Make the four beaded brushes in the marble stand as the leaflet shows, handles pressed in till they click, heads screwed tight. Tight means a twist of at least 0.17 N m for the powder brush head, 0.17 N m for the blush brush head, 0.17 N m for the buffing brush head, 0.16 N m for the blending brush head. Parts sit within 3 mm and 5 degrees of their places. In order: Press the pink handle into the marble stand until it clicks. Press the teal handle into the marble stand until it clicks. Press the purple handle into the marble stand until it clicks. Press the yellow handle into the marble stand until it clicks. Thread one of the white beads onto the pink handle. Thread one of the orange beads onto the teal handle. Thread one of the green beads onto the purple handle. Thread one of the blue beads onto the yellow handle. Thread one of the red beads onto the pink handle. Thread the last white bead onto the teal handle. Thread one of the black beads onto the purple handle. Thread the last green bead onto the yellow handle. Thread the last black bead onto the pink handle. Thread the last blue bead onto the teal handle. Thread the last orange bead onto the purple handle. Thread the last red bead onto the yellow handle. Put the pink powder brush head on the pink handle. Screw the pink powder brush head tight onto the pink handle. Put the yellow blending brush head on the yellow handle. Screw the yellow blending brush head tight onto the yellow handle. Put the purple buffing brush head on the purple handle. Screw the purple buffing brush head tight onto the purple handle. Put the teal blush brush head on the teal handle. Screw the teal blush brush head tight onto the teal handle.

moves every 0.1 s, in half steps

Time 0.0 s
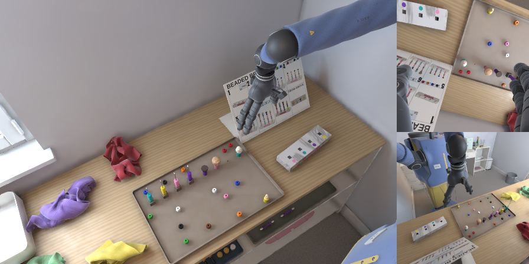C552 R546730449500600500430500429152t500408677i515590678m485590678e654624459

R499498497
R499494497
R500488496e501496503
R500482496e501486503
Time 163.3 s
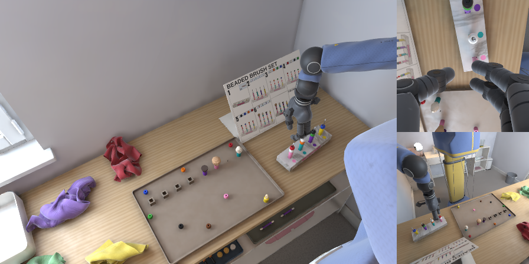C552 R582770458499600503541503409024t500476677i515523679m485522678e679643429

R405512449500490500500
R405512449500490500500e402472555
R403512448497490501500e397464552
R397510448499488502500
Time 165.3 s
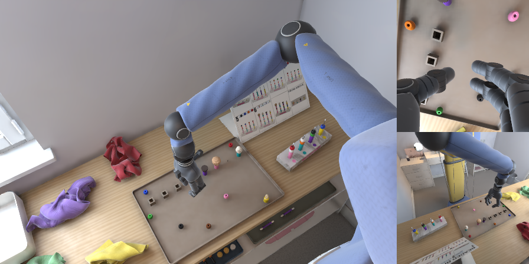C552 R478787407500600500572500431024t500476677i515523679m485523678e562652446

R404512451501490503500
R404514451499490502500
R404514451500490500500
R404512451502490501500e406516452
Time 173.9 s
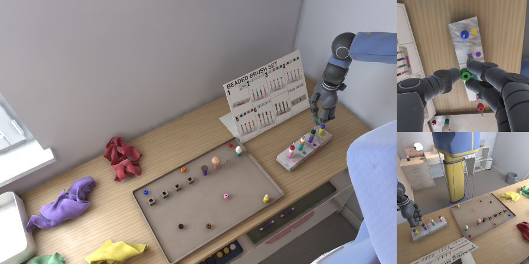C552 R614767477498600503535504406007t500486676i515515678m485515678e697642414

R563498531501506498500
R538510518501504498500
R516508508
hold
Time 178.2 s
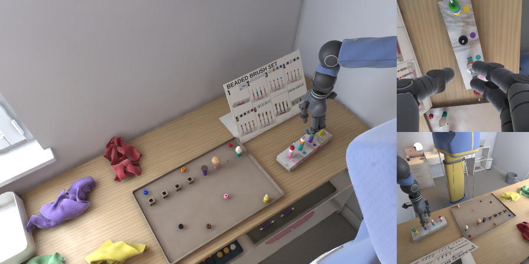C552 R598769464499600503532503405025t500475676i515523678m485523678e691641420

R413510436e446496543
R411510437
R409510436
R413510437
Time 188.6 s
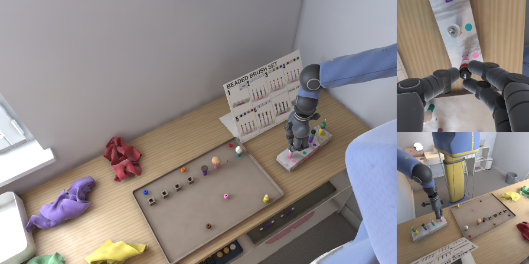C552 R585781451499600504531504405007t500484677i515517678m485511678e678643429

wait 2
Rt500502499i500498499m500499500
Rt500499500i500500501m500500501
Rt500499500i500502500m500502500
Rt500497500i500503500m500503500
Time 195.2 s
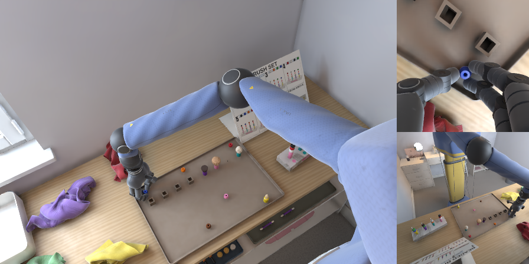C552 R429809415501600503455503411008t500484677i515518678m485511678e524673423

R501498498t500508498i500495499
R502478496t500506498m500498499e495482502
R502454496e498468508
R501442498m500496498
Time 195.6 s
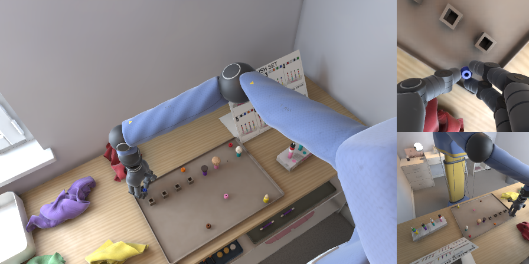C552 R429803415501600504455504411007t500486677i515518678m485513678e524669425

R502450496
R499470497
hold
hold
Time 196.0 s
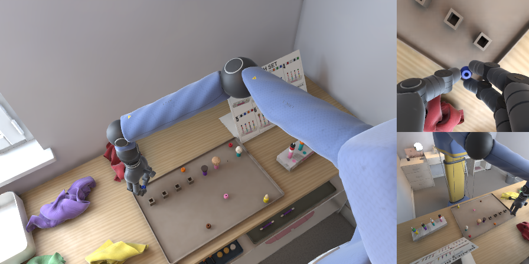C552 R429798415501600504455504411006t500486677i515518678m485512678e525665426

Ri500494498m500498499
hold
R517494502500498500500
R545488508500494500500
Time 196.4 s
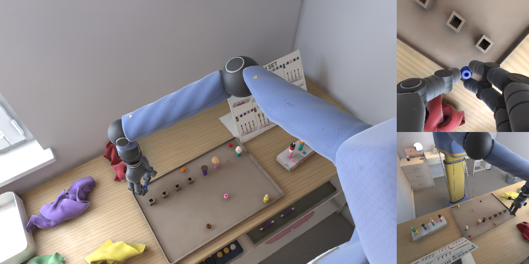C552 R432798416501600504456504410007t500486677i515518678m485512678e526665427

R572484517500490500500
R591480524500488500500
R599478526500488500500
R603478526498486499500e589472545
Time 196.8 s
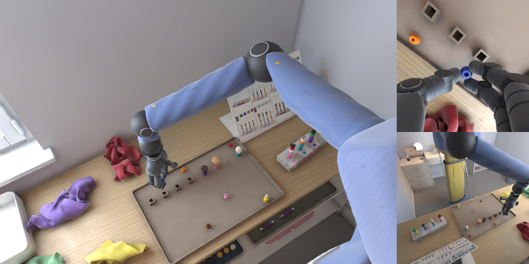C552 R452794421500600504464504407006t500486677i515518678m485512678e544661438

R601478525498486499500
R600476524500486500500
R601478525501486498500
R600478527499486497500
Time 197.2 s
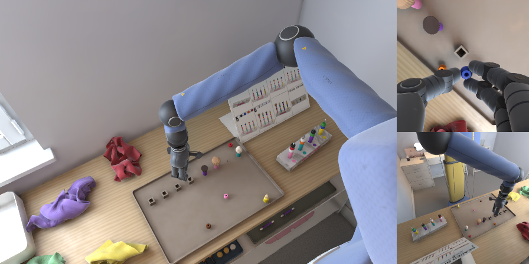C552 R474790427500600504475504403006t500486677i515518678m485512678e565655446

R600478527499486497500e595474524
R600478527498486499500e597470520
R601478525498486499500
R603478526501488498500
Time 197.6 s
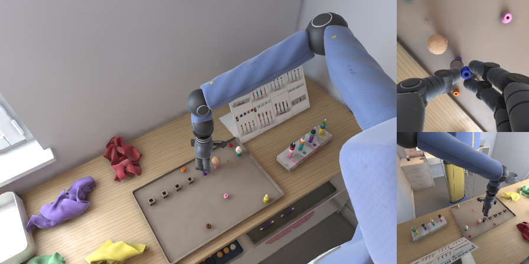C552 R497785434500600504485504401006t500486677i515518678m485512678e587649451

R600476527501488498500
R601478525499486497500e603478503
R601478525498486499500e601476498
R600478527500486500500
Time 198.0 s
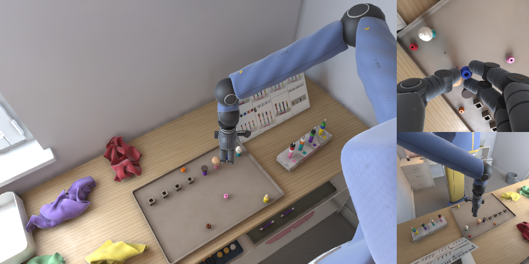C552 R519781440499600504496504400006t500486677i515518678m485512678e610643451

R601478525501486498500
R600476527501486498500
R603478526501486498500
R601478525500488500500e608488475
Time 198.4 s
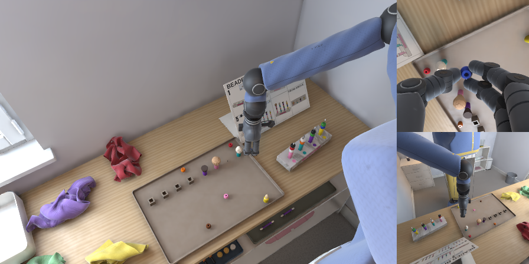C552 R542776446499600504506504400006t500486677i515518678m485512678e635641448

R600478527500488500500e603486470
R599478526501486498500e602490465
R600478527501486498500e602496460
R601478525498486499500e602498454
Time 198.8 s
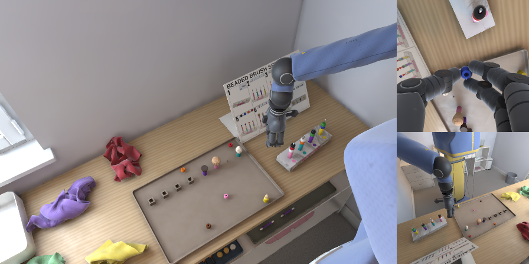C552 R564772452499600504517504401006t500486677i515518678m485512678e658638440

R601478525500486500500m500499500e597500452
R600476527501488498500
R599476526501488498500
R595478524501486498500
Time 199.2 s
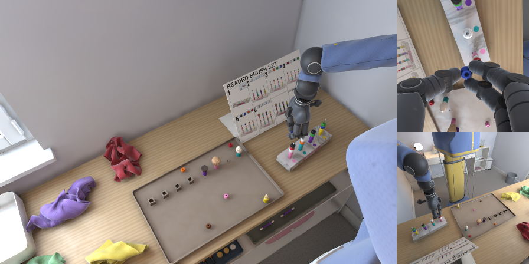C552 R586768459498600503527504404007t500486677i515518678m485513678e680638428

R582488520501488498500
R556504514501494498500
R530510508501496498500
R511506501
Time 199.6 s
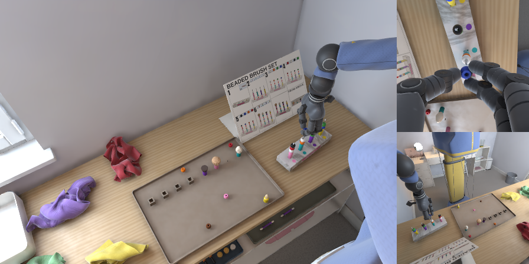C552 R597769462499600503532504405007t500486677i515518678m485513678e690640421

hold
hold
hold
hold
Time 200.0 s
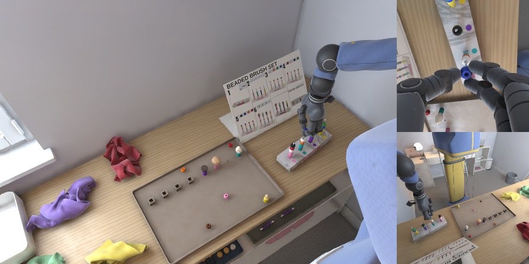C552 R597769462499600504532504405007t500486677i515518678m485513678e690640421

R499514497
R499532497
R499530497
R500520496
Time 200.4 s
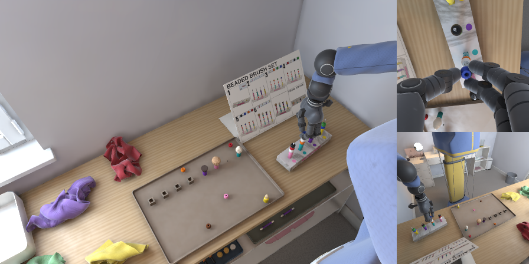C552 R597775462499600503532503405007t500486677i515518678m485513678e688641422

R500518496
R500524496
R499526497t500503498
R499522497t500504498
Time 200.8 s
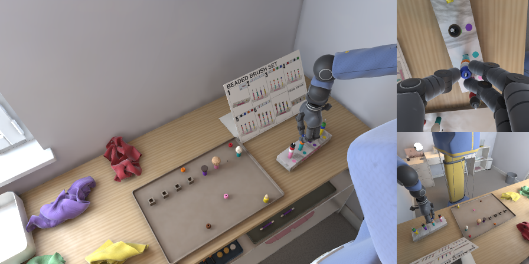C552 R597780462499600503532503405007t500486677i515517678m485512678e687642423

R497512496
hold
hold
hold
Rt500502499i500497499
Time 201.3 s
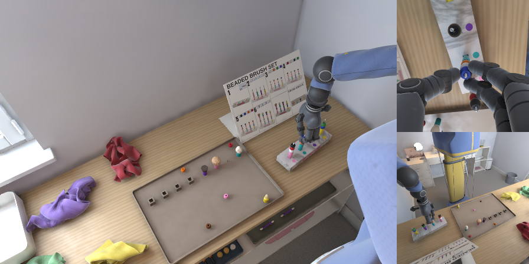C552 R597781462499600504532504405007t500485676i515517678m485512678e686643424

Rt500501500i500500501m500501500
Rt500499500i500502500m500502500
Rt500497500i500503500m500503500
Rt500496500i500504500m500505500
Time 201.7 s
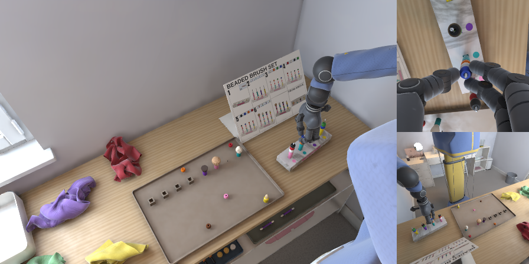C552 R597781462499600504532504405010t500484677i515519678m485513678e686643424

Rt500493500i500506500m500508500
Ri500505500
Ri500502500
Rt500499500i500498500
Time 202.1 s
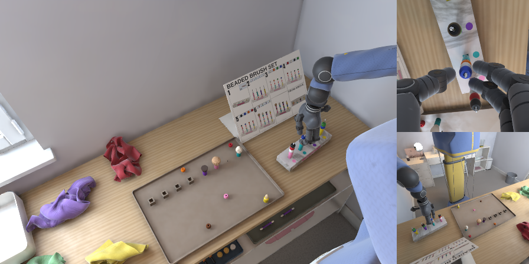C552 R597782461499600504532504405023t500477677i515524678m485521678e686643424

hold
R499480497t500499500i500499500m500502500
R499450497
R481442493500504500500
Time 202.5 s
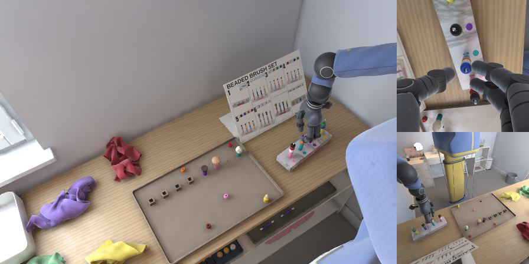C552 R597775461499600504531504405024t500476677i515523678m485523678e688642422

R448460488500512500500
R418486485498518499500
R400506482498522499500
R391514482500524500500
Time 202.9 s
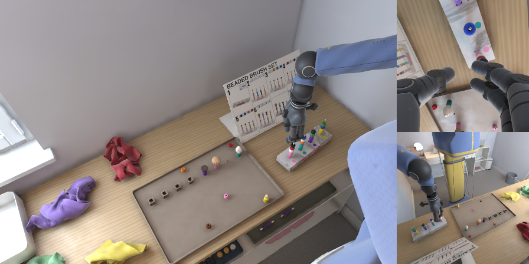C552 R578774459499600503517503402024t500476677i515523678m485523678e676641431

R393516481500524500500
R396514481499524502500e403504549
R397514479499522502500
R395514478499522502500
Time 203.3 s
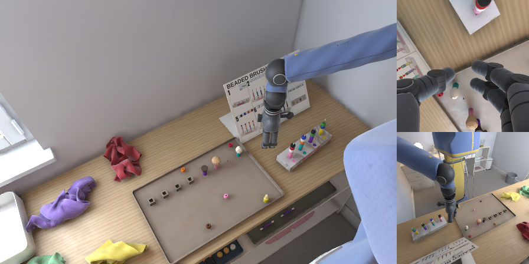C552 R555778455500600503500503400024t500476677i515523678m485523678e654642442

R394516480497524501500
R393516482497524501500e394514531
R393516482500522500500
R396516481500522500500
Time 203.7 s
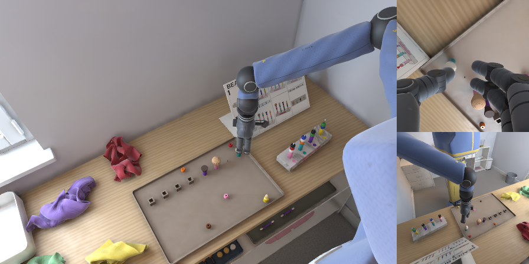C552 R531782452500600502482502402024t500476677i515523678m485523678e630645449

R394516480499524502500
R396514481501524503500e402522510
R393516482501524503500
R393516482499522502500
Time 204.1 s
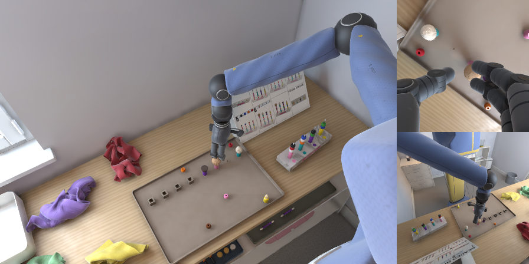C552 R508787448500600501464501407024t500476677i515523678m485523678e607650451

R394516480500522500500
R394514480500524500500
R396516481499524502500e399524489
R397516483501522503500e401522485
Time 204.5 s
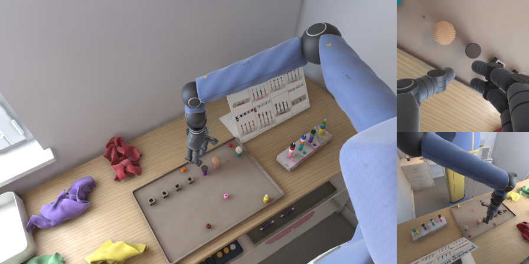C552 R485791444500600500448500415024t500476677i515523678m485523678e584656450

R400514482502522501500
R418518482500518500500
R444524488499512502500
R470520494501508503500
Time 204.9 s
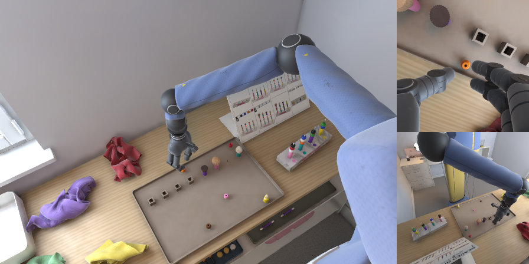C552 R470795442500600499439500421024t500476677i515523678m485523678e567662446

R490508497
hold
hold
hold
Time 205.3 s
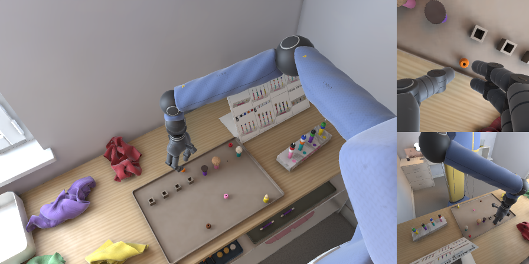C552 R468797442500600500437500422024t500476677i515523678m485523678e566663445

R500520496504500497500t500502500i500499500
R500540496504500495500t500505498i500497499m500497499
R500538496504500497500t500501500i500499500m500499500
R500526500503500499500t500503499i500497499m500498499
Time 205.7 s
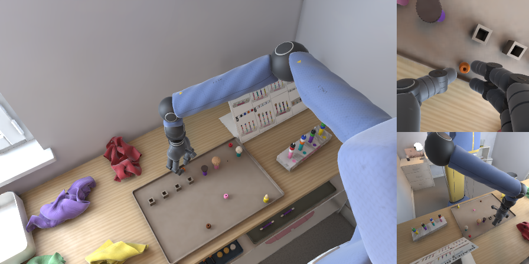C552 R468804442502600502437503422020t500479676i515521678m485522677e563667444

R502520496t500499500i500500501m500501500
R500518496t500499501m500499501
R499516497502500501500t500498501
R499514497
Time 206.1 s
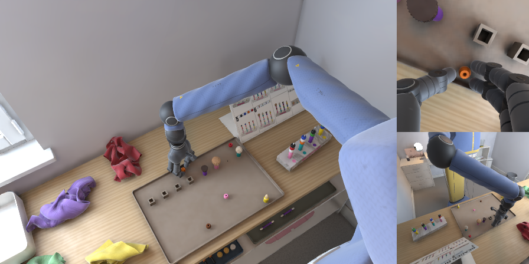C552 R468809442502600503437503422021t500478677i515521679m485521678e562670443

R499508497
hold
Ri500501500
Rt500504500i500496500m500496500
Rt500505500i500495500m500495500
